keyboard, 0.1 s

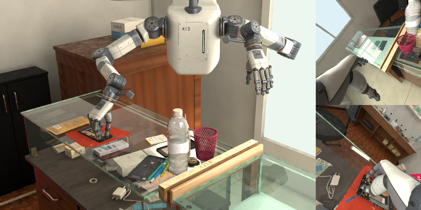R -244 714 1485, 0 100 0, -71 0 -71, 13, tips 15 26 125, 15 63 126, 6 44 67, -10 42 59, -21 41 54. L 348 524 1477, 0 100 0, -17 0 99, 96, tips 15 12 123, 21 -106 124, 4 -106 125, -13 -107 122, -28 -104 102. Camera 738, -1 37 93, 100 3 0

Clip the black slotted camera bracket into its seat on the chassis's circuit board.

R> r1 z25 thumb 0 -8 0 index 0 10 0 ring 0 -3 2 little -1 1 0
